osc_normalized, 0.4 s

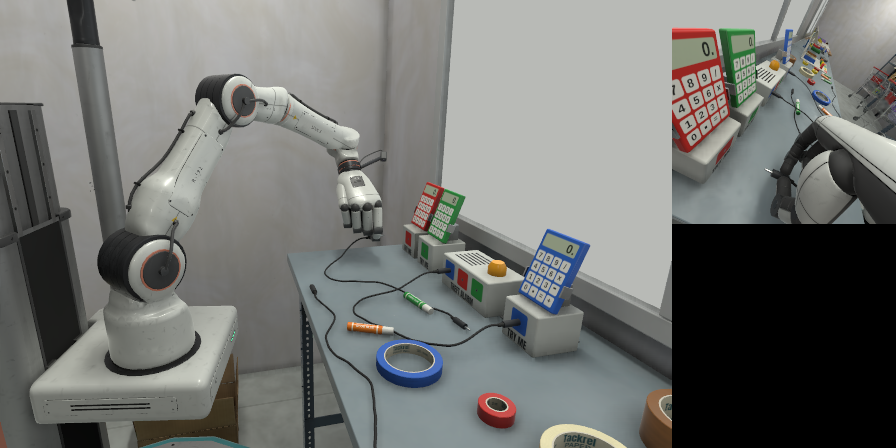R 522 355 49, 12 3 -99, 15 -99 -1, 0, tips 24 54 153, 27 79 156, 9 64 89, -14 61 79, -31 60 72. Base. Camera 381 -712 401, 4 96 -27, 100 -4 0

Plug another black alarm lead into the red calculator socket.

[0.080, 0.011, -0.031, -0.013, 0.002, -0.030, 1.00, 0.000, 0.000, 0.000, 0.000, 0.000, 0.000, 0.000, 0.000, 0.000, 0.000, 0.000, 0.000, 0.000, 0.000, 0.000, 0.000, 0.000, 0.000]
